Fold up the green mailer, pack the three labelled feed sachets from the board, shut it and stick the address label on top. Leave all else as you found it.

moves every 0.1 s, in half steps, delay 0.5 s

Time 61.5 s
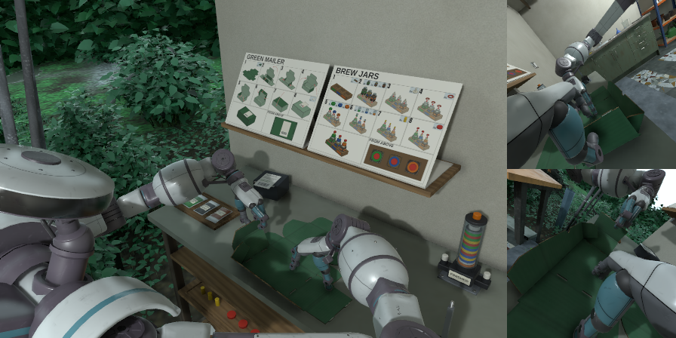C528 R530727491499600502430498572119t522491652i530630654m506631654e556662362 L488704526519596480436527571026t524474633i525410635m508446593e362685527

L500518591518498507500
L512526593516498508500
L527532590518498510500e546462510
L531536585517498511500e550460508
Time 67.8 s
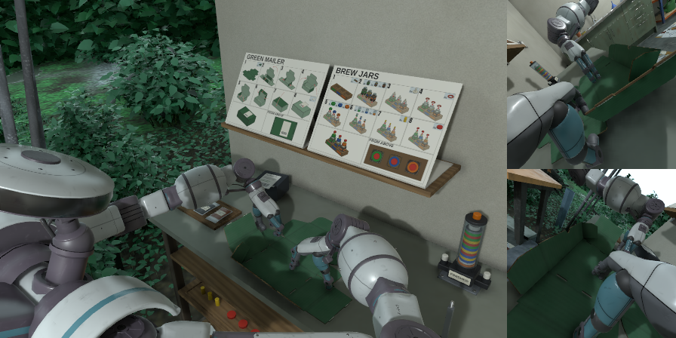C528 R530727491499600502430498572119t522490651i530630654m506630654e556662362 L500727548512599496433512573027t524475634i525410635m508446593e381683525

L520490483480500486500t502498502e504516493
L520492483481500485500t502499502e501518493
L520496483481500485500t502501503
L520498483481500485500
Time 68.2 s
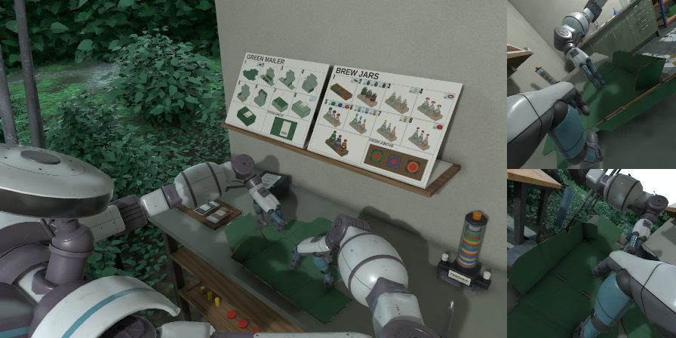C528 R530727491499600502430498572119t522490651i530630654m506630654e556662362 L502721546517598491434518573024t524472631i525410635m508446593e381683524

L520502483481500485500t501503503
L520508483485500487500
L521514484489500491500t501505502
L521522484491500492500t500506502
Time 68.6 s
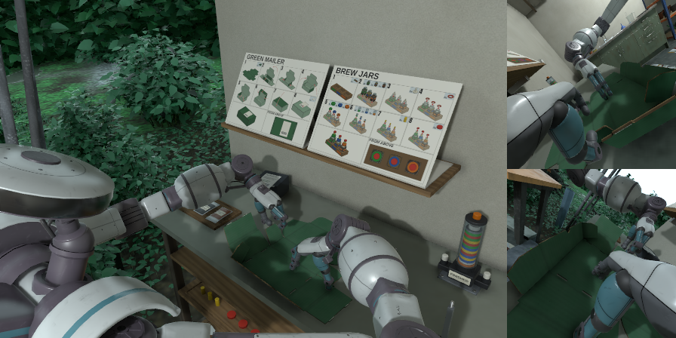C528 R530727491499600502431498572119t522491651i530630654m506631654e556662362 L505716542526594480437533570022t524470631i525410635m508446593e382686523

L518528484491500492500t500507503
L512528492t499508503
Lt500510504
Lt500505501
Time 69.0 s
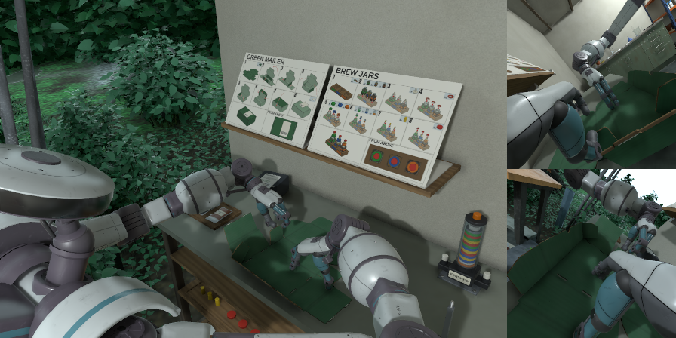C528 R530727491499600502431498572119t522490651i530630654m506631654e556662362 L509714538535588470441546566022t525469632i525410635m508446593e383691521

Rm497503501 Lt500502500
Lt500500499
L503504503t500498499
hold
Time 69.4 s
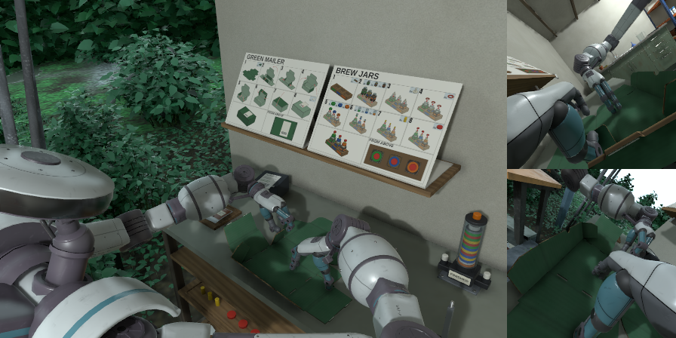C528 R530727490499600502431498572119t522491651i530630654m506631654e556662362 L512717534539585465443552563026t525474634i525410635m508446593e385695518

L504504501t500497499
hold
Lt499497499
hold
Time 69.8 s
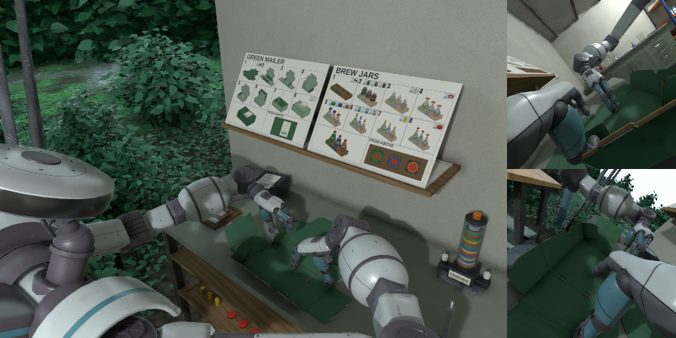C528 R530727491499600502431498572119t522490651i530630654m506631655e556662362 L512718534540585465443552563031t525478635i525410635m508446593e385695518

hold
hold
hold
Rm497502500
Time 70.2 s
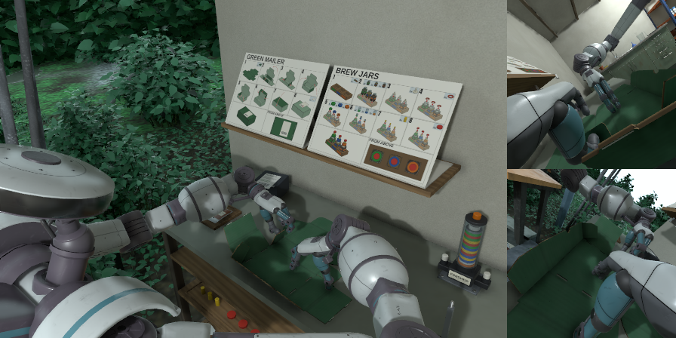C528 R530727491499600502431498572119t522490651i530630654m506631655e556662362 L513718534540585465443552563027t525475634i525410635m508446593e385695518

hold
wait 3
Rm496502502
Lt501499499
hold
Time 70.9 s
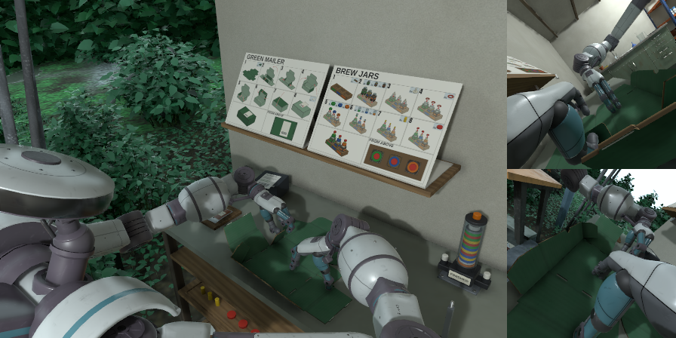C528 R530727491500600502430498572119t522490651i530630654m506630654e556662362 L512718534540585465443552563026t524474633i525410635m508446593e385695518

hold
L512512492
L524520481502500501500t500500501
Rm497503501 L529528475506500505500
L526528478512500510500e512490502
L522534479516500516500
Rt501501500 L517530486516500516500t499500500
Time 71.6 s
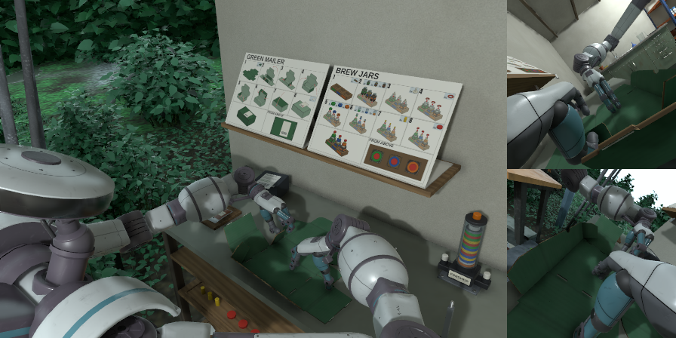C528 R530727491499600502430498572119t522490651i530630654m506630654e556662362 L513718534540585465443552563025t525473632i525410635m508446593e385695518

L501506506500500500500
L483472527485498487500
Rt501501501 L469466531488492490500t500501500
L465472523502488504500
